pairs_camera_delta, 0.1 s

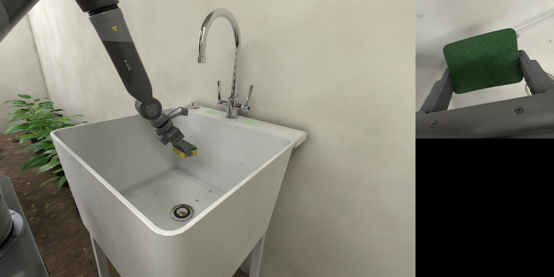R -101 40 787, 41 64 65, 63 32 -71, 86. Camera 529, 4 -93 -38

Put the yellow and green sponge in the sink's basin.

position x=-9 y=+52 z=+13 rotation rx=+0.1 ry=-0.1 rz=+0.1 grip=-1
